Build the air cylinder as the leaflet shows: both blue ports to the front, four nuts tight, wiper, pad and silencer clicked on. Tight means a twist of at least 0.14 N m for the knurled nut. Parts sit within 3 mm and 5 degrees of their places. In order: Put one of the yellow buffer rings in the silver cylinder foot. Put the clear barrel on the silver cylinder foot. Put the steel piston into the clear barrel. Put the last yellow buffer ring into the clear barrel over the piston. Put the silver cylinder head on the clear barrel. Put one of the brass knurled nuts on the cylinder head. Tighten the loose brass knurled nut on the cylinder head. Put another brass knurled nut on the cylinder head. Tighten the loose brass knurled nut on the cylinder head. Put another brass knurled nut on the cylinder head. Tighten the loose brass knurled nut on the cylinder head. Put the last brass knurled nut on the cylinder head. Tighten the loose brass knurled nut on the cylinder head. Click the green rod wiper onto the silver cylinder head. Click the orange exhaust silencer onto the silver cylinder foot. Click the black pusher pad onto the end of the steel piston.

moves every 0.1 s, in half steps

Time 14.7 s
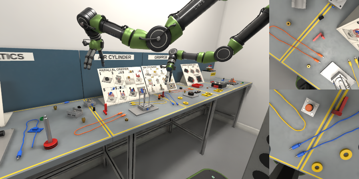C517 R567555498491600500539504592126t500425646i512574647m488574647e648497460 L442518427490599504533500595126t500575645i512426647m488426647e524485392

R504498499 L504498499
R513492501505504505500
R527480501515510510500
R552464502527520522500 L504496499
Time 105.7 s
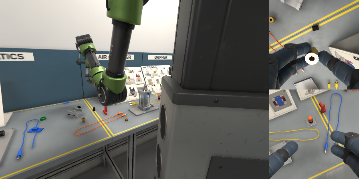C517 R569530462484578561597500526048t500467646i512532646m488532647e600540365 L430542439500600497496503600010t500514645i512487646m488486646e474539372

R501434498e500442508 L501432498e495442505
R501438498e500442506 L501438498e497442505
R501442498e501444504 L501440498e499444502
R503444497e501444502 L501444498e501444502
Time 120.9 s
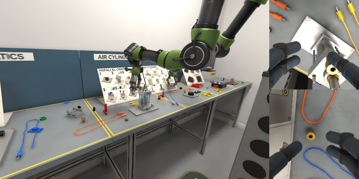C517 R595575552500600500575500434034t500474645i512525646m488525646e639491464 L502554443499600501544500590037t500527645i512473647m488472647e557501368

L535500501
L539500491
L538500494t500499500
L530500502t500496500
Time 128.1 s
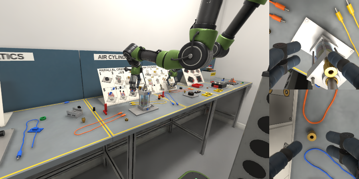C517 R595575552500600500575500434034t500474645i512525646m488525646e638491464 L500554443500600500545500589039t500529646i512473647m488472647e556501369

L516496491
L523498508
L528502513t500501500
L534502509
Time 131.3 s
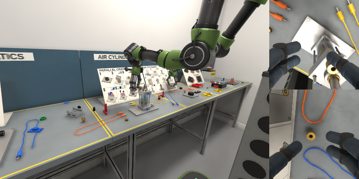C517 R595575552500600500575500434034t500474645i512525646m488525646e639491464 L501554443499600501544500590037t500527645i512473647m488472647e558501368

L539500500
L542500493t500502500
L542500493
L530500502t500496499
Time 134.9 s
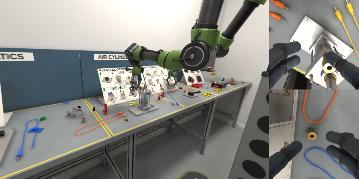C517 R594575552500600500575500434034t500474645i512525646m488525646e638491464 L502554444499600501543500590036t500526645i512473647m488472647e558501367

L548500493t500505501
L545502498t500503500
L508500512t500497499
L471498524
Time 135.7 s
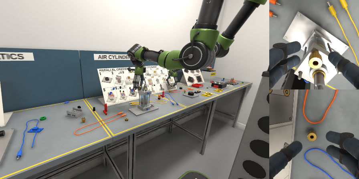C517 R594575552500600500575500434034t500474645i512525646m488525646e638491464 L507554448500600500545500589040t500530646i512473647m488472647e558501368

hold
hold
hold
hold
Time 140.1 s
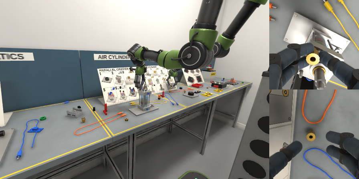C517 R595575552500600500575500434034t500474645i512525646m488525646e639491464 L508554448500600500558500582007t500514645i512491646m488488647e557501370

hold
Lt500477488i500518491m500521490
hold
hold
L504500499500536500500
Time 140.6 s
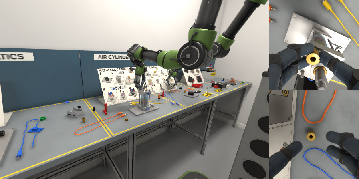C517 R595575552500600500575500434034t500474645i512525646m488525646e639491464 L508554448500600500560500580007t500514645i512491646m488488647e556501370

L504500499500564500500
L504498499502562499500
L504498499502540499500
hold
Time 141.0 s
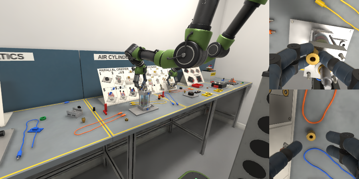C517 R595575552500600500575500434034t500474645i512525646m488525646e639491464 L508554448500600500579500561007t500514645i512491646m488488647e553500373

hold
L502498499500504500500
hold
Lt500482492i500515493m500516493
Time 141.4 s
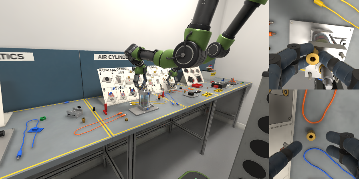C517 R595575552500600500575500434034t500474645i512525646m488525646e639491464 L508554448500600500581500559007t500514645i512491646m488488647e553500374

Lt500494498i500505498m500506498
L501498498t500501500i500499500m500499500
L505498495t500502500i500498500m500498500
L506500492500494500500t500503500i500498500m500497500
L505500495500458500500t500504500i500497500m500496500
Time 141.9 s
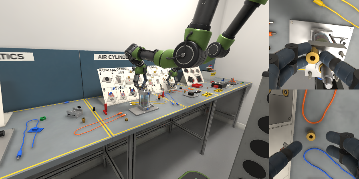C517 R595575552500600500575500434034t500474645i512525646m488525646e639491464 L508554448500600500581500559013t500517645i512487647m488485647e553500374

L503500495500416500500t500505500i500493499m500494499
L501500498500384500500t500503500i500493499m500496499
L501498498502368499500t500501500i500494499
L500498500502362501500i500498500
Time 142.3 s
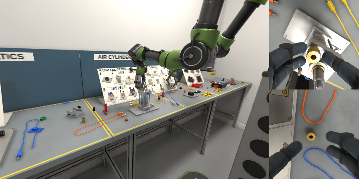C517 R595575552500600500575500434034t500474645i512525646m488525646e639491464 L509554448500600499541501591023t500521645i512480646m488481647e559501367

L501498502504368501500i500500501
L499498504505402503500i500501501
hold
hold
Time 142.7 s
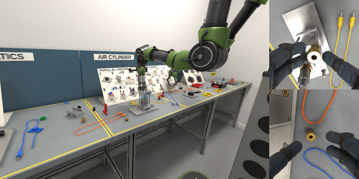C517 R595575552500600500575500434034t500474645i512525646m488525646e639491464 L508554448500600500483500599024t500521645i512480647m488479647e563501362

L502498499m500502500
Lm500504499
hold
Lt500497500i500504500m500502499
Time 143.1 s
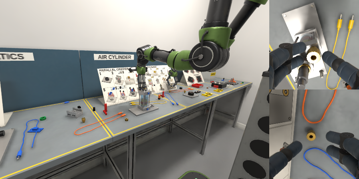C517 R595575552500600500575500434034t500474645i512525646m488525646e638491464 L508554448499600500480500598024t500520645i512480647m488478647e564501361

Lt500496500i500505500
L502498499i500505500m500501500
L502496499t500496500i500505500m500501500
Lt500496500i500505500
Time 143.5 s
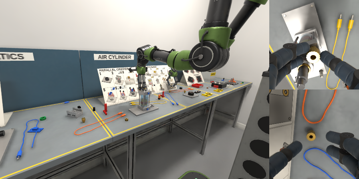C517 R595575552500600500575500434034t500474645i512525646m488525646e639491464 L508554448499600500481500598018t500516645i512485647m488477647e564501361

L502498499t500499500i500501499m500502499
L501502498t500492496i500508496m500510497
Lt500483491i500515493m500517494
Lt500477488i500519492m500522492
L504500499i500517493
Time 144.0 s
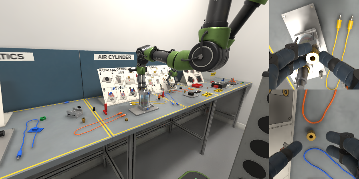C517 R595575552500600500575500434034t500474645i512525646m488525646e639491464 L508554448499600500481499598009t500513644i512489645m488485645e564501361

L508498498499498498500i500517493m500512496
L507498496
Li500517492
L507498496499504498500
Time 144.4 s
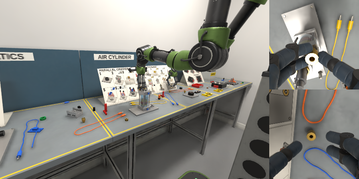C517 R595575552500600500575500434034t500474645i512525646m488525646e639491464 L508554448499600500480500598008t500513643i512489645m488486645e564501361

L510498497500528500500
L512498497500554500500
L511498495500576500500
L509498495499586498500
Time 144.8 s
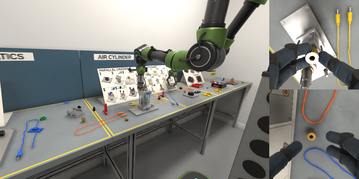C517 R595575552500600500575500434034t500474645i512525646m488525646e639491464 L508554448499600500508500600008t500513643i512488646m488488644e563501363

L505498496499586498500t500479489i500519491m500508497
L501498498501580498500
L499498496501574498500
L501498496502566499500
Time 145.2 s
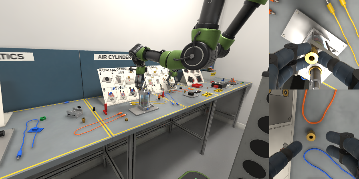C517 R595575552500600500575500434034t500474645i512525646m488525646e639491464 L508554449500600500548500588008t500512643i512487646m488487645e558501368

L501498496500548500500
Lt500480490i500521490m500507497
hold
hold
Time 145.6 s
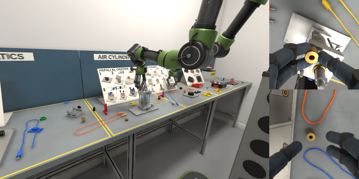C517 R595575552500600500575500434034t500474645i512525646m488525646e639491464 L509554448500600500561500579008t500512643i512486646m488488644e556501370

hold
hold
L499498498500534500500
L499498498500560500500
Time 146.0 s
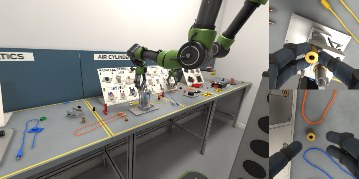C517 R595575552500600500575500434034t500474645i512525646m488525646e639491464 L509554448499600500567501574008t500512643i512486646m488489644e556500370

L499498498500558500500
L499498498502538499500i500523489m500504498
hold
hold
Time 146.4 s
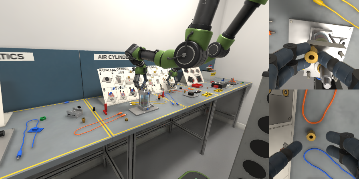C517 R595575552500600500575500434034t500474645i512525646m488525646e639491464 L509554448500600500581500559007t500512643i512486646m488489644e553500373

L498498499500504500500
hold
Lt500485493i500518492m500503499
Lt500495498i500506498m500501500
L498496499t500501500i500499500m500499500
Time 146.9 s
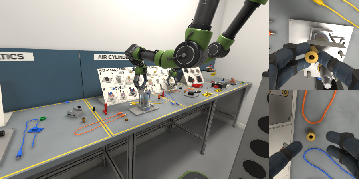C517 R595575552500600500575500434034t500474645i512525646m488525646e639491464 L509554448500600500581500559008t500513643i512485646m488489644e553500374

L499498496t500502500i500499500m500498500
L500500494500494500500t500502500i500499500m500497500
L501500496500458500500
L503500497500416500500
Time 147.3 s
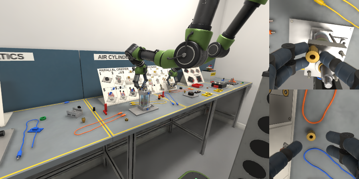C517 R595575552500600500575500434034t500474645i512525646m488525646e639491464 L509554448500600500578500563014t500516644i512483647m488486644e554500373

L504500499500384500500
L502498499502368499500
L500498500502364501500
L499498502502368501500
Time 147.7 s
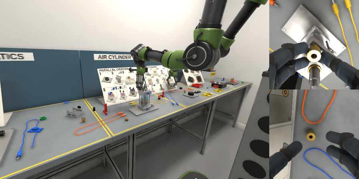C517 R595575552500600500575500434034t500474645i512525646m488525646e639491464 L509554448500600498522501597015t500517644i512483647m488486644e561501365

L499498502505404503500t500498499
Lm500502500
L502498501m500505499
L506498500502492499500t500497499m500507498
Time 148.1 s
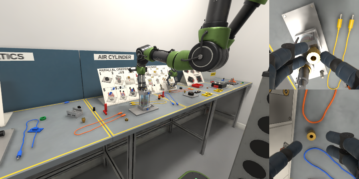C517 R595575552500600500575500434034t500474645i512525646m488525646e638491464 L508554448499600500481500598017t500517643i512483646m488481646e564501361

Lt500497499m500508497
Lm500508497
Lm500509497
Lt500504502i500504500m500505500
Li500505500m500504501
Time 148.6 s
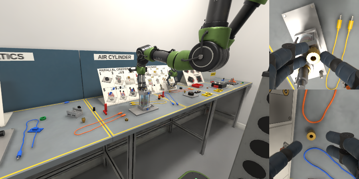C517 R595575552500600500575500434034t500474645i512525646m488525646e638491464 L508554448499600501480499598017t500518644i512485647m488482646e564501361

L511498501t500504502
L511498501i500505500m500505500
Li500501500m500507499
Lt500501500
